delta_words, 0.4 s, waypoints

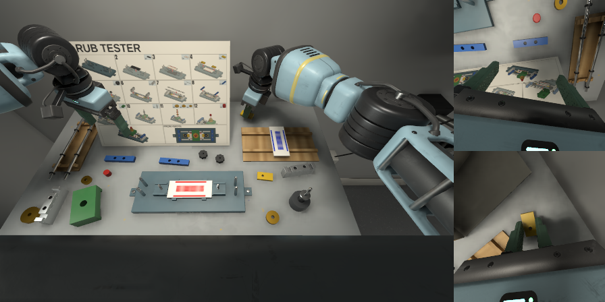R 75 488 501, -18 98 9, 45 0 90, 23. L -327 394 350, 0 100 0, -93 0 36, 110. Base. Head 0 56. Camera 514, 0 83 56, 100 0 0

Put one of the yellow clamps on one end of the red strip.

R left 22 up 40 near 144 ccw 13 close 8 L right 0 B500500500 E500500
